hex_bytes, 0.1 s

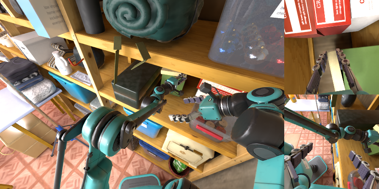R 150 388 284, -60 67 43, 66 11 74, 116. L 287 471 616, 75 1 66, 6 99 -9, 30. Camera 684, 0 73 69, 100 0 0

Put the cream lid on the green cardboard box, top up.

8008008008008008000008037D88027FC81C7FFD12
